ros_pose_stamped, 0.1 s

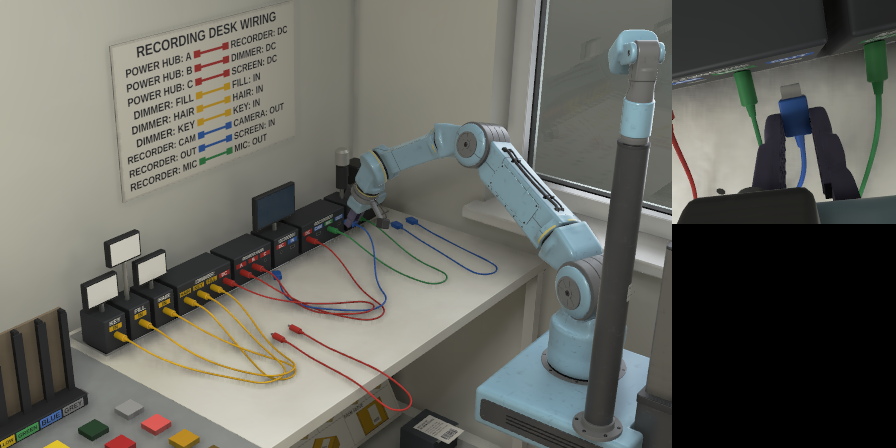R 789 -172 64, 45 -1 -89, -2 -100 0, 18. Base. Camera -686 1741 1155, 57 -71 -41, -78 -62 1
pose: {position: {x: 0.7890, y: -0.1724, z: 0.0642}, orientation: {x: 0.973, y: -0.008, z: 0.232, w: 0.004}}
gripper: {position: 0.0185}
base: {forward: 0.0000, left: 0.0000, turn_left: 0.000}

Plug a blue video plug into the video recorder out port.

pose: {position: {x: 0.7941, y: -0.1749, z: 0.0510}, orientation: {x: 0.973, y: -0.008, z: 0.233, w: 0.004}}
gripper: {position: 0.0000}
base: {forward: 0.0000, left: -0.0001, turn_left: 0.000}
